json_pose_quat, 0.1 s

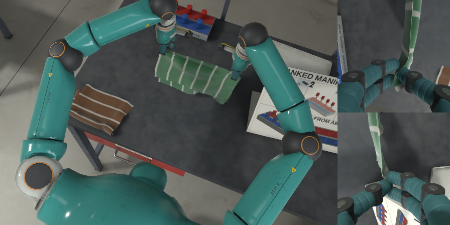R 587 -132 275, 23 1 -97, 97 0 23, 0, tips 0 -11 144, 12 -1 146, -12 -1 145. L 588 112 273, 22 -2 -98, -98 1 -22, 0, tips 0 11 145, 12 -1 146, -12 -3 146. Base. Camera -34 -97 1119, 41 12 -90, 37 -93 4
{"right": {"position": [0.587, -0.132, 0.275], "rotation": [0.080, 0.703, 0.702, 0.084], "gripper": 0.000, "thumb": [0.000, -0.011, 0.144], "index": [0.012, -0.001, 0.146], "middle": [-0.012, -0.001, 0.145]}, "left": {"position": [0.588, 0.112, 0.273], "rotation": [0.072, -0.700, 0.705, -0.084], "gripper": 0.000, "thumb": [0.000, 0.011, 0.145], "index": [0.012, -0.001, 0.146], "middle": [-0.012, -0.003, 0.146]}, "base": [0.000, 0.000, 0.000]}

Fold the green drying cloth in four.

{"right": {"position": [0.557, -0.134, 0.277], "rotation": [0.055, 0.705, 0.704, 0.060], "thumb": [0.000, 0.016, 0.129], "index": [0.012, -0.021, 0.133], "middle": [-0.012, -0.020, 0.133]}, "left": {"position": [0.557, 0.111, 0.276], "rotation": [0.051, -0.702, 0.708, -0.057], "thumb": [0.000, -0.016, 0.129], "index": [0.012, 0.021, 0.133], "middle": [-0.012, 0.018, 0.134]}}
